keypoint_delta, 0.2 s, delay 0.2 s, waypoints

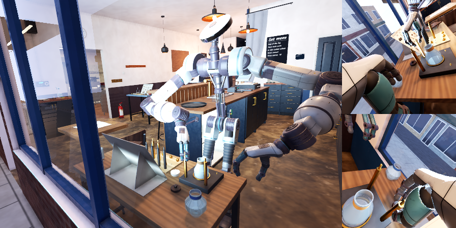R 52 460 938, -1 100 -5, -11 -5 -99, 24, tips 21 36 153, 34 81 155, 9 80 154. L 312 446 709, -26 96 5, 95 26 -19, 68, tips 21 -14 153, 34 -102 155, 9 -102 154. Base. Camera 1338, -1 22 98, 100 6 0

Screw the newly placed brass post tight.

R500501500499500495502500504t500501500i500498500m500499500 L500500500504502499496500501t500500500i500500500 B500500500
